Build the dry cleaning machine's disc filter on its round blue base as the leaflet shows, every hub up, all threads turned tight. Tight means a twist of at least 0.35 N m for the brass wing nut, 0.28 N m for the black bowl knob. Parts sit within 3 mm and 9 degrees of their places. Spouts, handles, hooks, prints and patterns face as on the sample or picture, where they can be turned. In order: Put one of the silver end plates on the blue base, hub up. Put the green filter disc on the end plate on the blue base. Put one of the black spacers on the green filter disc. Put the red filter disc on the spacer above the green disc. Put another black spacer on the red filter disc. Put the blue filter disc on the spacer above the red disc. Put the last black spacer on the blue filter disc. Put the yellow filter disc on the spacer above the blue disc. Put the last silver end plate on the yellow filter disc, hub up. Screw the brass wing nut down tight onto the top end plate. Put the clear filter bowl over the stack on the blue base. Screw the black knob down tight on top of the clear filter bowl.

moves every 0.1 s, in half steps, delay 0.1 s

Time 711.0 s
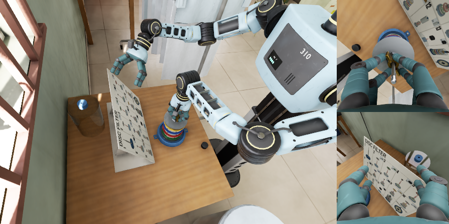C555 R478631383462562431413501549099t519442631i519558631m481558631r481442631e567614452 L536664363500600500412500548009t519506630i519481631m481494631r481521631e576596299

L502498499502634500500t500477484i500538473r500459472
L502498499502636500500i500537474
L502498499500636500500i500536474
L504498499500636500500r500462473
L505498497500636500500
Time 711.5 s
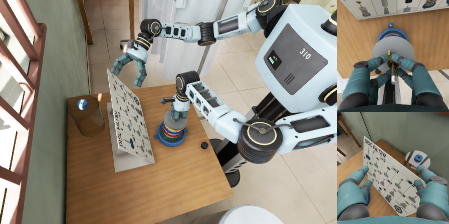C555 R477631383462562431413501549099t519442631i519558631m481558631r481442631e567614452 L535664363500600500493500600000t519503628i519487629m481499628r481515630e574592299

L505498497502636500500
L505496497502636500500
L505498497502636500500
L505498497500636500500
L505496497500634500500
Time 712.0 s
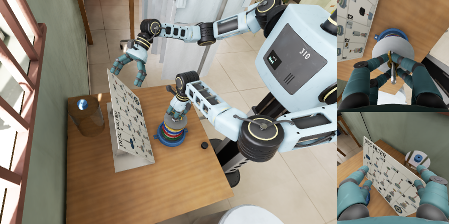C555 R477631383462562431413501549099t519442631i519558631m481558631r481442631e567614452 L535664363500600500581500559000t519503628i519487629m481499628r481515630e573589299

L505498497500634500500
L505498497500634500500
L505496495502634500500
L505498495502630500500
L505498495500610500500
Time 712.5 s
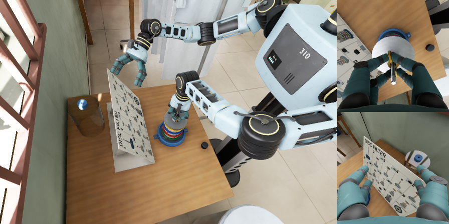C555 R477631383462562431413501549099t519442631i519558631m481558631r481442631e567614452 L535664364500600500593500464000t519503628i519487629m481499628r481515630e573587300

L505498495500584500500
L505496495500550500500
L505496495500524500500
hold
hold
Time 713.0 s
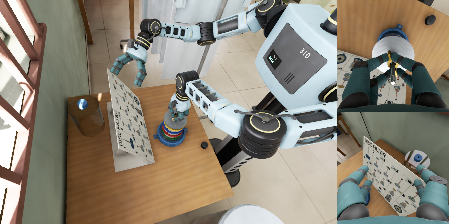C555 R477631383462562431413501549099t519442631i519558631m481558631r481442631e567614452 L535664364500600500558500419000t519503628i519487629m481499629r481515630e572586300

hold
L505482495t499488493i500520489m500520487r500478489
L505468495500492500500t500501500i500501500m500501500r500501500
L505462495500464500500t500502500i500498500m500498500r500502500
L505460495500428500500t500504500i500497500m500497499r500504500
L505474497500396500500t500512501i500490500m500486499r500510500
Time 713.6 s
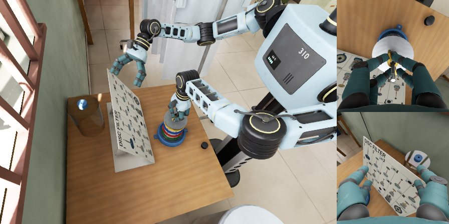C555 R477631383462562431413501549099t519442631i519558631m481558631r481442631e567614452 L535662364500600500562500422004t519505629i519485630m481496630r481516630e572584299

L502492499500376500500t500514502i500492501m500484501r500507501e501514502
L498500500500368500500t499512502i500497501m500486502r500502501
L498502500500366500500t499507502i500500501
L500500498500366500500m500496501
L505498497500366500500
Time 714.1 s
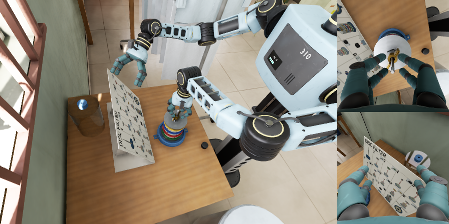C555 R477631383462562431413501549099t519442631i519558631m481558631r481442631e567614452 L535659363500600500600500497024t519519630i519479631m481481631r481522631e573586299

L505498497500364500500t500501500m500498500
L504500499500364500500
L502500499500364500500
L502498499500366500500
L502498499500366500500
